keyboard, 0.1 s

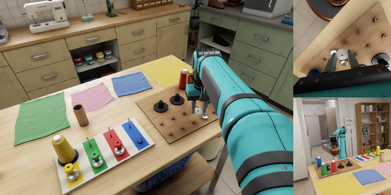R 187 512 540, 1 100 0, -100 1 -3, 35. Camera 579, -3 63 78, 100 6 0

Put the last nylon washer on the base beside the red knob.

> a24 r4 s11 q3 x8
